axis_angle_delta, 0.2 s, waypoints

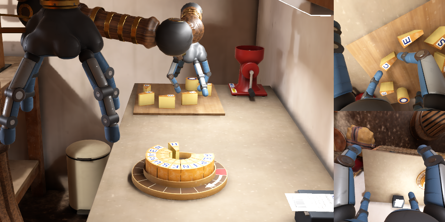R 757 -199 311, 0 0 -100, 0 100 0, 195, tips 0 -110 179, 109 0 179, 0 109 179, -109 0 179. L 293 761 77, 0 0 -100, -49 -87 0, 68, tips 0 44 179, 146 0 157, 0 -44 179, -146 0 157. Base. Camera 1370 -680 573, -60 73 -31, 77 64 1

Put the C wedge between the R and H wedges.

right position: 0.0 0.0 0.0; rotation: 0.71 -0.70 0.00 0.1; ring: 0.0 0.0 0.0
left position: 0.0 0.0 -1.9; rotation: 0.16 -0.54 -0.83 0.3; gripper: 6.8; thumb: 0.0 0.1 0.0; index: -0.1 0.0 0.1; middle: 0.0 0.0 0.0; ring: 0.0 0.0 0.0
base: 0.0 0.0 0.0
